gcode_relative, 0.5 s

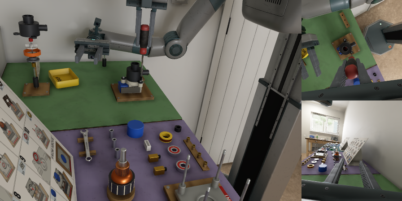R 655 -156 153, 26 97 0, 97 -26 0, 50. L 462 -142 217, 0 1 -100, -94 33 1, 29. Base. Camera 734 712 484, -31 -82 -48, -95 30 10

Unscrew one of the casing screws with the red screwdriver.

T2 G91 G1 X-0.5 Y-3.1 Z0.6 A-0.3 B0.0 C-61.4 S1.5
